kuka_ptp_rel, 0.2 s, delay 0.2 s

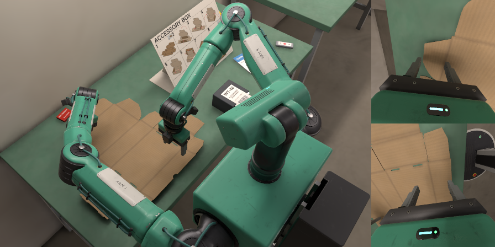R joints 110 27 -118 126 -87 65 4, 424 -82 941, 1 0 -100, -100 0 -1, 76. L joints 92 3 -117 49 90 -90 45, 748 123 895, 0 46 -89, -1 -89 -46, 62. Torso joints 637. Base. Camera -57 426 2017, 38 -46 -80, -77 -64 0

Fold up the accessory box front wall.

R: PTP_REL {A1 -1.80, A2 -0.64, A3 -0.65, A4 -4.10, A5 -0.34, A6 -0.47, A7 -3.12}
R: GRIP(85.8)
L: PTP_REL {A1 -3.90, A2 9.12, A3 7.67, A4 3.11, A5 8.13, A6 7.96, A7 -7.96}
L: GRIP(46.8)
SET_base({forward 0.0, left -0.1, turn_left -0.04})
